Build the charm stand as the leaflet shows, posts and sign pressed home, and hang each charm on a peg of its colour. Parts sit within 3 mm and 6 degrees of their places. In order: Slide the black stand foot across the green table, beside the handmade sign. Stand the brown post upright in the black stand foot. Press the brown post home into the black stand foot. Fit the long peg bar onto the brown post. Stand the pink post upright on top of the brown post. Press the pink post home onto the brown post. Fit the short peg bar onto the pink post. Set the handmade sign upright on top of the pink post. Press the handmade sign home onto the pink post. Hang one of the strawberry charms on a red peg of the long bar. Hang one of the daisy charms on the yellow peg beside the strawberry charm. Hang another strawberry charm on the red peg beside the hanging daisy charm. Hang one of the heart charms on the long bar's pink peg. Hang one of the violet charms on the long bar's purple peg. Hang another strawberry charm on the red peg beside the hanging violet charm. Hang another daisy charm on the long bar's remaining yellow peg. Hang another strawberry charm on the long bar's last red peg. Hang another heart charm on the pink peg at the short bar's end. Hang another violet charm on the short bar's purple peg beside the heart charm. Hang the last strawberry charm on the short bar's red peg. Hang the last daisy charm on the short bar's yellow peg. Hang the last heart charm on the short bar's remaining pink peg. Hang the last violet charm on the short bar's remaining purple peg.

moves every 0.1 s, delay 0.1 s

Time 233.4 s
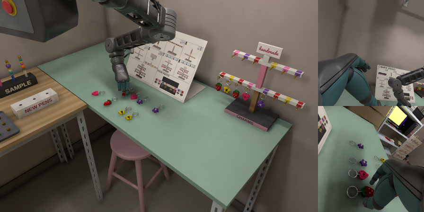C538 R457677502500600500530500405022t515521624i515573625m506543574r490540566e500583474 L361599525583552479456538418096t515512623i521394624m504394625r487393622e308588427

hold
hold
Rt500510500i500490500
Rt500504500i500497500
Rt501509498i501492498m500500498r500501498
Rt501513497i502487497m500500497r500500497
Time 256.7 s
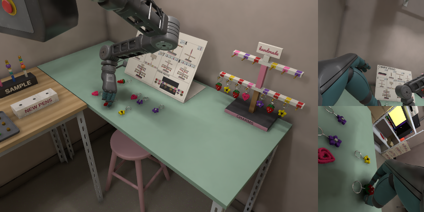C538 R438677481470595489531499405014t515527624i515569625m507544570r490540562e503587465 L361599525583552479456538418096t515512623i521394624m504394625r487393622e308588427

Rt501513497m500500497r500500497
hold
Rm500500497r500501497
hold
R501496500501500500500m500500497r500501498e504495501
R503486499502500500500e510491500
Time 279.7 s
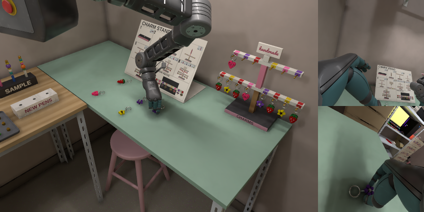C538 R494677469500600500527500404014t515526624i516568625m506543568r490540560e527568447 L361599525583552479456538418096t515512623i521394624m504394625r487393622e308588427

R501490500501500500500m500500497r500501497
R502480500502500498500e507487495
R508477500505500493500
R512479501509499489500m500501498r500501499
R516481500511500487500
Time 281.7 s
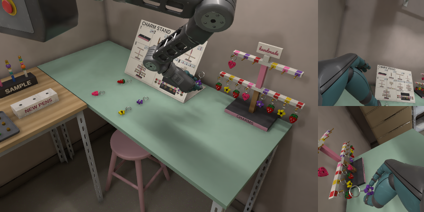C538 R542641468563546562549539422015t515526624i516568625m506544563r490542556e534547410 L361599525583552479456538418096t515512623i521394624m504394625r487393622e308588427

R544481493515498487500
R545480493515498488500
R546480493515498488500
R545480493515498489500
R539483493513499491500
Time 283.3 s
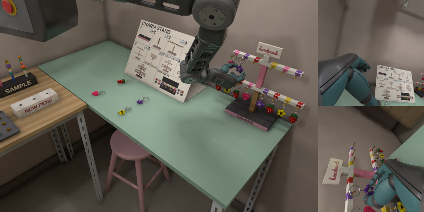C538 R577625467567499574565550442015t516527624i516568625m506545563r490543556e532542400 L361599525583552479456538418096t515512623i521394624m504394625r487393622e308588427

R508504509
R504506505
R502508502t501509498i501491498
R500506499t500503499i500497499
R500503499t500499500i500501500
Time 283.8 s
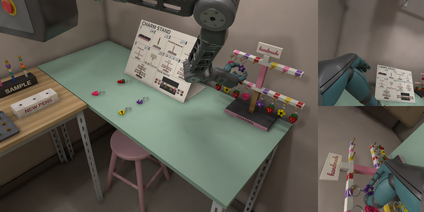C538 R580628471567499574565550442015t516527624i515569625m506545563r490543556e533544404 L361599525583552479456538418096t515512623i521394624m504394625r487393622e308588427

Rt500497500i500503500
hold
hold
Rt500498500m500499504r500499503
Rt500497500i500501500m500500506r500499505
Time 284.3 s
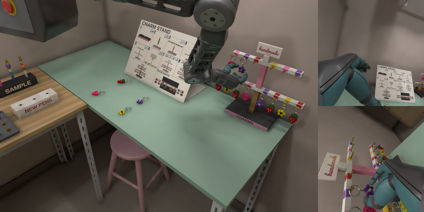C538 R580628470567500574565550442020t516524624i515572625m506545563r490543556e533544404 L361599525583552479456538418096t515512623i521394624m504394625r487393622e308588427

Rm500500506r500499505
Rt500498501m500500506r500499505
Rm500499505r500499505
Rr500499504
Rm500499502
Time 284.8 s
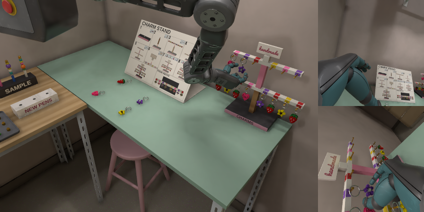C538 R580628470567500574565550442023t515520624i515573625m506544573r490541565e533544404 L361599525583552479456538418096t515512623i521394624m504394625r487393622e308588427

R496500496
R488500488
R477503486499501502500
R467506492498502507500
R460510504496503512500
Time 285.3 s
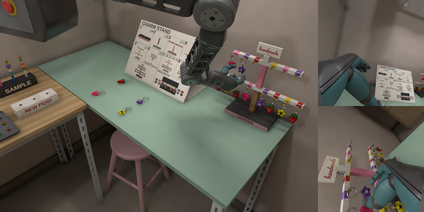C538 R574629466567502574563550441023t515520625i515573625m507543574r490540566e532544401 L361599524583552479456538418096t515512623i521394624m504394625r487393622e308588427

R454512513494503516500
R451514519493503517500
R450514523493503517500
R451513525493504517500
R452513527493504517500
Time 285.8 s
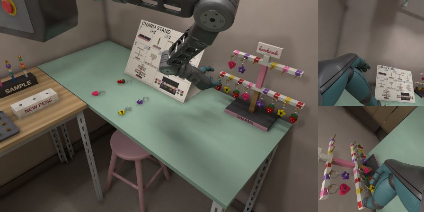C538 R550636474567528568545558432023t515520625i515573625m507543574r490540566e534547408 L361599525583552479456538418096t515512623i521394624m504394625r487393622e308588427

R453513528493503516500e504513536
R453512529492503516500e503512541
R454512529492503515500
R454512530492504515500
R454512530492504515500
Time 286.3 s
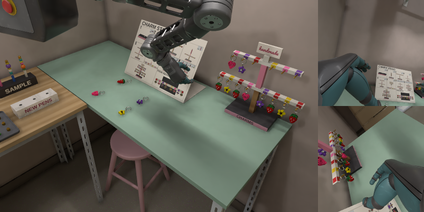C538 R526644487560554559524558422023t515520625i515573625m507543574r490540566e534554428 L361599525583552479456538418096t515512623i521394624m504394625r487393622e308587427

R454511531491504515500
R455512530491504515500
R455512530491504515500
R454511530491504515500
R454511531491504514500e481514542
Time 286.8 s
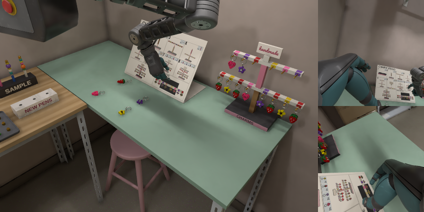C538 R502650502547576545504549413023t515520625i515573625m507543574r490540566e528563449 L361599525583552479456538418096t515512623i521394624m504394625r487393622e308587427

R454511530491504514500
R454511530490504514500
R454512528490504515500
R453512528490505515500
R453512526490505514500
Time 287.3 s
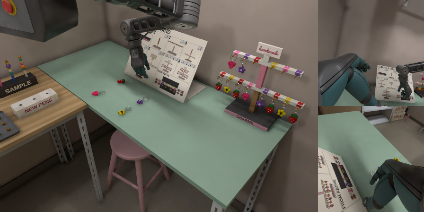C538 R478657516529592527487532406023t515520625i515573625m507543574r490540566e515571468 L361599525583552480456538418096t515512623i521394624m504394625r487393622e308588427

R452512525489505514500
R451513522489506514500
R451512521489506514500
R456511517490506513500
R465509513492505510500
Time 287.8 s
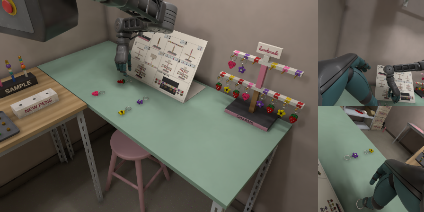C538 R453663527508600506473508404023t515520625i515573625m507543574r490540566e494580482 L361599525583552479456538418096t515512623i521394624m504394625r487393622e308588427

R479506507495503506500
R490503503
hold
hold
hold
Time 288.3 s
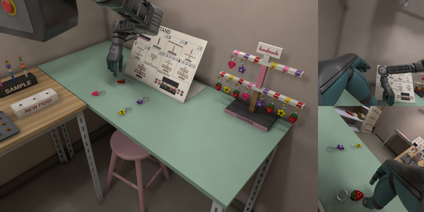C538 R445665529500600500469500405023t515520625i515573625m507543574r490540566e488582484 L361599525583552479456538418096t515512623i521394624m504394625r487393622e308588427

R504508500500502500500e500500501
R507517500500503500500e497502500
R509523499500503500500
R507524498500502500500
R505521499500502500500
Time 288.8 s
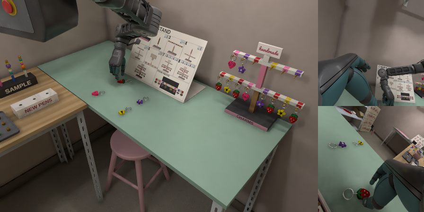C538 R448673529500600500465500406023t515520625i515573625m507543574r490540566e485584484 L361599525583552479456538418096t515512623i521394624m504394625r487393622e308588427

R503516499
R501509500
hold
hold
Rt499506500i500495500
Rt500502500i500499500
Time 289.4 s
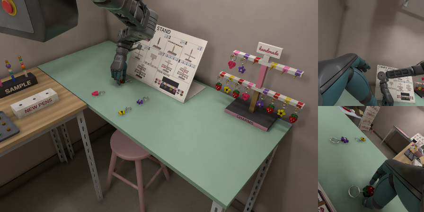C538 R448678529500600500464500407022t516521625i515573625m507543574r490540566e483585484 L361599525583552479456538418096t515512623i521394624m504394625r487393622e308588427

Rt500507499i500495499m500500499r500500499
Rt501512497i501490498m500500497r500500497
Rt501515496i502487497
Rm500500497r500500497
Rt500512497i501488497m500500497r500500497
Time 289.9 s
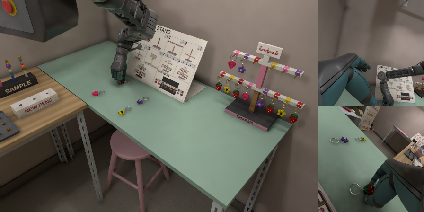C538 R448678529500600500464500407014t516527624i516568625m507543571r490541563e483585484 L361599525583552479456538418096t515512623i521394624m504394625r487393622e308588427

Rm500500497
Rm500500497r500500497
Rm500500497
Rm500500497r500501497
hold
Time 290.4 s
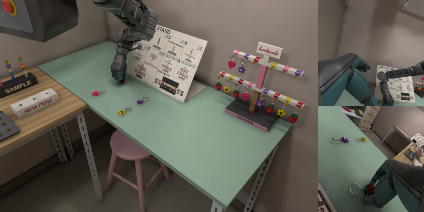C538 R448678529500600500464500407014t515527624i515568625m507543566r490541559e483585484 L361599525583552479456538418096t515512623i521394624m504394625r487393622e308588427

R501494500m500501497r500501498
R503485499501500499500
R513479494502499495500
R528479486502497489500m500501499r499501499
R540482478503496485500e539485486
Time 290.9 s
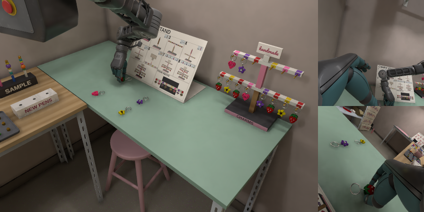C538 R452672527505600502465503406014t515527624i515568625m507544563r490542556e492582481 L361599525583552479456538418096t515512623i521394624m504394625r487393622e308588427

R546484474503495483500e540482483
R547485472504495482500
R547486470504494483500
R546486469504494484500
R547486469504494484500
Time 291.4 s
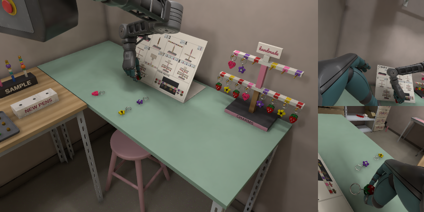C538 R476664514532594511477519404015t515527624i515568625m507545562r489543556e511574470 L361599525583552479456538418096t515512623i521394624m504394625r487393622e308588427

R546486469504494484500
R546486468505494484500
R546487467505494485500e526480472
R546487467505493485500
R546487468505493486500
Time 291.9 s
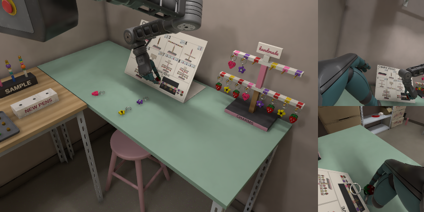C538 R500656498554581523494531405015t515527624i515568625m507545562r489543556e525564456 L361599525583552479456538418096t515512623i521394624m504394625r487393622e308588427

R546487467506493486500
R547486468506493486500
R547486468506493486500
R547486469507493486500
R548486469507493486500
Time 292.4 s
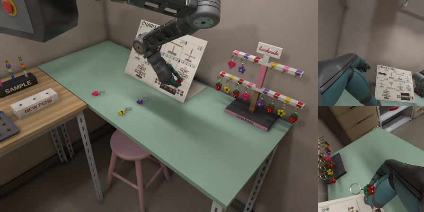C538 R524648483568563539515540410015t515527624i515568625m507545562r489543556e534556435 L361599525583552479456538418096t515512623i521394624m504394625r487393622e308588427

R548485470508492486500
R549485471508492486500
R549484472509492486500
R550483473509492486500
R551482475509492486500
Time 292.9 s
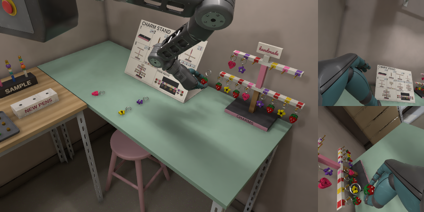C538 R549640469573539556537546419015t515527624i515568625m507545562r489543556e534547411 L361599525583552479456538418096t515512623i521394624m504394625r487393622e308588427

R551482477510492486500
R551481479511491486500
R551481482511491487500
R547482485510493488500
R538485489509494490500
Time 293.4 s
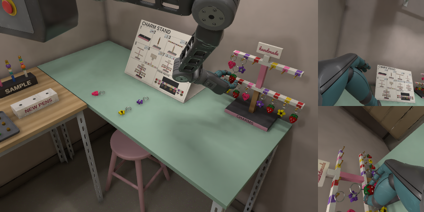C538 R575629459570511571559548435015t515527624i515568625m507545562r489543556e530540396 L361599525583552479456538418096t515512623i521394624m504394625r487393622e308588427

R525490494506496494500
R511495497503498497500
hold
hold
hold
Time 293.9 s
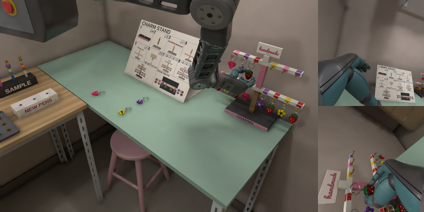C538 R583625457567500574565548442015t515527624i515568625m507545562r489543556e530540394 L361599525583552479456538418096t515512623i521394624m504394625r487393622e308588427

R502500502498500499500
R503500504497500497500
R504500506497501496500
R504500507497501496500
R507499508
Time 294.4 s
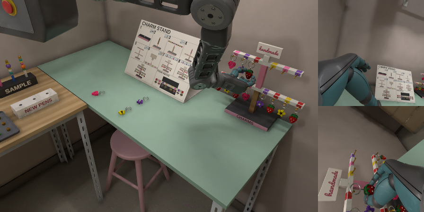C538 R584625459567500574567543440015t515527624i515568625m507545562r489543556e531541397 L361599525583552479456538418096t515512623i521394624m504394625r487393622e308588427

R510500510
R510501511
R509503510t500511498i502487497
R505507506
R502509502t500508498i501490498
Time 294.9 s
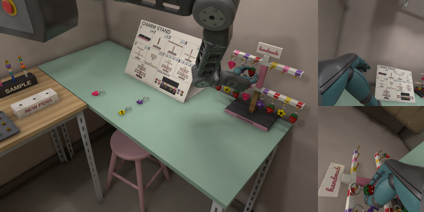C538 R588626464567500574567542439015t515526624i515568625m507545562r489543556e532543401 L361599525583552479456538418096t515512623i521394624m504394625r487393622e308588427

Rt500503499i500497499
R500502500t500500499i500502500
Rt500498500i500504500
hold
hold
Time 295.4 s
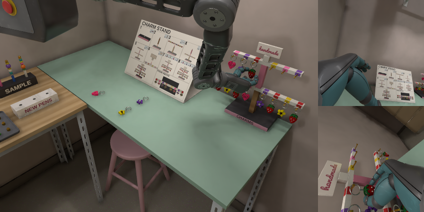C538 R589628464567500574567542439019t515524624i515571625m507545562r489543556e533544402 L361599525583552479456538418096t515512623i521394624m504394625r487393622e308588427

Rt500498500m500499503r500499503
Rt500497500i500501500m500498507r500499505
Rm500498507r501499505
Rm500499507r501499506
Ri500501501m500500505r500499505
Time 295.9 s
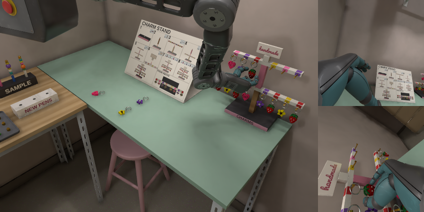C538 R589628464567500574567542439021t515521624i515572625m507543570r490541561e533544402 L361599525583552479456538418096t515512623i521394624m504394625r487393622e308588427

Rr500499504
R495500495
R487501486
R476505482498500503500
R465511486495500508500m500500501
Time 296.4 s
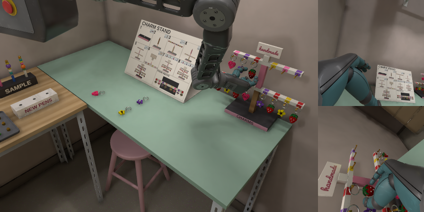C538 R585628460568500574567542439022t515521624i515573626m507543573r490540566e532543400 L361599525583552479456538418096t515512623i521394624m504394625r487393622e308588427

R456516494492500512500
R449519499489499515500
R446520503488499516500
R445519504488499516500
R444518507488499516500
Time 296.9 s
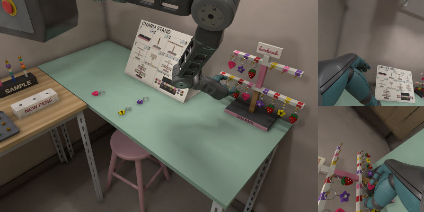C538 R561638458564527572557545432022t515521624i515573626m507543574r490540566e531542397 L361599525583552479456538418096t515512623i521394624m504394625r487393622e308588427

R444517508487499516500
R444516509487499516500
R444514509486499515500
R443513509486499515500
R443513510486499514500
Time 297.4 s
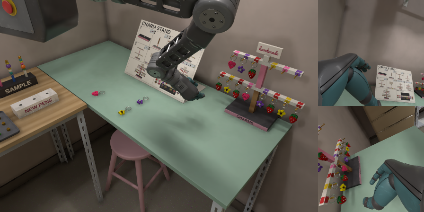C538 R533647461551559563546542422022t515521624i515573626m507543574r490540566e533547406 L361599525583552479456538418096t515512623i521394624m504394625r487393622e308588427

R443513510486499514500e504519538
R444512509486499514500
R444512509486500513500
R443512507485500513500
R442512507485500513500
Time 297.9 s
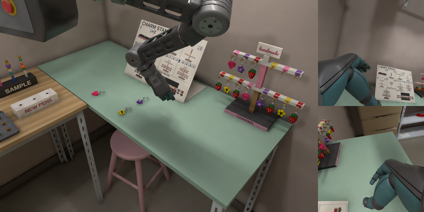C538 R503654465534582545538532413022t515521624i515573626m507543574r490540566e533559426 L361599525583552479456538418096t515512623i521394624m504394625r487393622e308588427

R443512505485500513500
R443513504484500513500
R443513502484500513500
R443513501484501512500
R444513497484501512500
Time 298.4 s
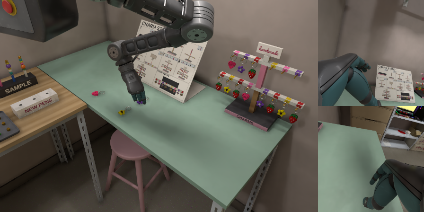C538 R473661466514597521533515407022t515521624i515573626m507543574r490540566e524573446 L361599525583552480456538418096t515512623i521394624m504394625r487393622e308588427

R449512496485501511500
R459510496488501509500
R474507497492501505500
R488504499e493504508
hold
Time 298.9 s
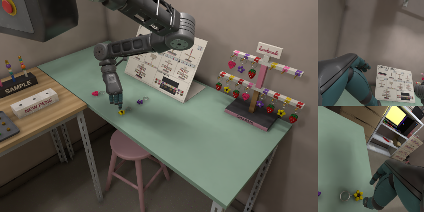C538 R452666463501600500530500405022t515521624i515573626m507543574r490540566e515582455 L361599525583552479456538418096t515512623i521394624m504394625r487393622e308588427

hold
R501500500500500501500
hold
hold
R504508501
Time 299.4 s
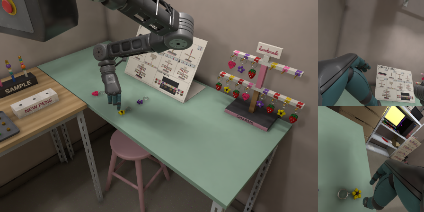C538 R452666464500600500530500405022t515521624i515573626m507543574r490540566e515582455 L361599525583552479456538418096t515512623i521394624m504394625r487393622e308587427

R507516503
R510522503500499500500
R509522504
R506520503
R502515501
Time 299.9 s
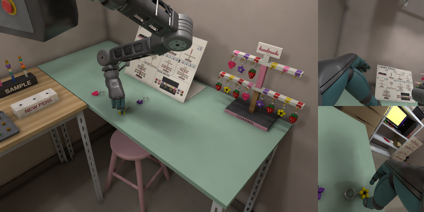C538 R456675465500600500531500405022t515521624i515573626m507543574r490540566e513584455 L361599525583552479456538418096t515512623i521394624m504394625r487393622e308587427

R500509500
hold
hold
Rt500505501i500494500
Rt500510501
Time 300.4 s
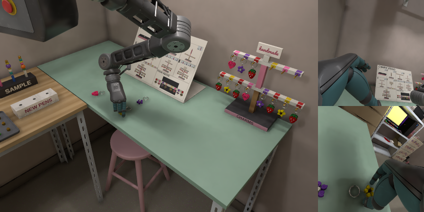C538 R456677465500600499531499405021t515522624i515573626m507543574r490540566e513584455 L361599525583552479456538418096t515512623i521394624m504394625r487393622e308587427

Rt500504500i500494500
R500502500t500507499i500493499
Ri501494499
Rt501511497i502489497m500500498r500500498
Rt501516496i502485496m500500497r500500497
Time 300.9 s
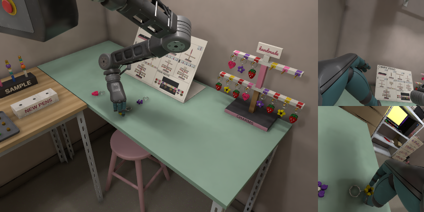C538 R456677465500600500531500405015t515526625i515569626m507543574r490540565e513584455 L361599525583552479456538418096t515512623i521394624m504394625r487393622e308587427

Rt501516496i502484496m500500497r500500497
Rt501515496m500500497r500500497
Rm500500497r500500497
hold
Rm500500497r500501497
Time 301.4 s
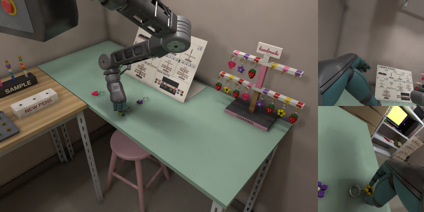C538 R456677465500600500531500405014t515527624i515569625m507543569r490540560e513584455 L361599525583552479456538418096t515512623i521394624m504394625r487393622e308587427

hold
Rm500500497r500501497
R501496500501500499500
R503486500m500500497r500501498
R513478498503499496500
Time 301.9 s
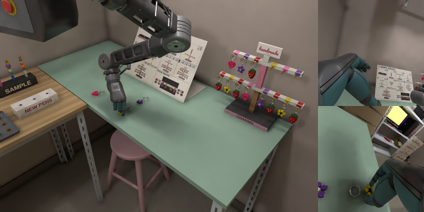C538 R457675465501600500531500405014t515527624i515568625m507543565r490542556e514583455 L361599525583552479456538418096t515512623i521394624m504394625r487393622e308587427

R529475496507497491500
R543477493510496487500m500502499r500501500
R550478492511496486500
R552480491512496486500
R553480490512496486500
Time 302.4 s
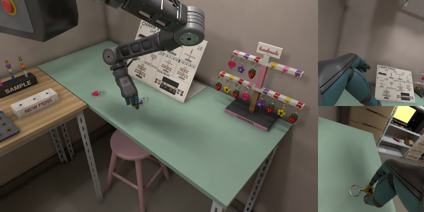C538 R478664463519597517538509408015t515527624i515568625m507545563r490543556e525572445 L361599525583552479456538418096t515512623i521394624m504394625r487393622e308587427

R553481489512497487500
R554482489513497487500
R554483489513497488500
R554484488513497488500
R554484488513498488500e506473447
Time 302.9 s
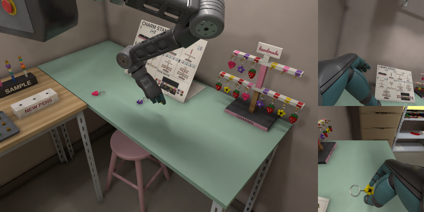C538 R505654458537584539546520413015t515527624i515568625m507545563r490543556e533557424 L361599525583552479456538418096t515512623i521394624m504394625r487393622e308587427

R554484488513498489500
R555484488513499489500
R555484489513499489500
R554485489514499489500
R554485488514499489500
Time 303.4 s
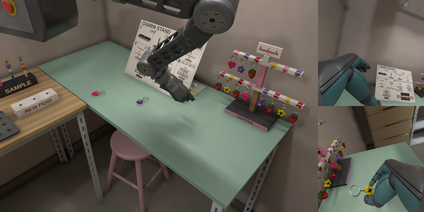C538 R533645453550565557552530420015t515527624i515568625m507545563r490543556e532544400 L361599525583552479456538418096t515512623i521394624m504394625r487393622e308588427

R555485488514499490500
R555484490514499490500
R555484490515500490500
R554485491515501490500
R555484491515501490500
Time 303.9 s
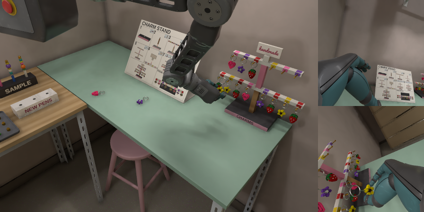C538 R561637449559539571559540429015t515527624i515568625m507545563r490543556e527535389 L361599525583552479456538418096t515512623i521394624m504394625r487393622e308588427

R555483492515502490500
R554483493516502490500
R553483494516503490500
R548484496515503491500
R539487497512503492500
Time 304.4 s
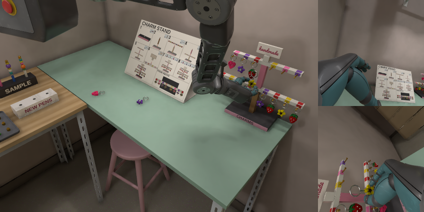C538 R589627446566508575564547439015t515527624i515568625m507545563r490543556e528535389 L361599525583552479456538418096t515512623i521394624m504394625r487393622e308588427

R525492499508502495500
R511496499
hold
hold
hold
R503501505499500499500
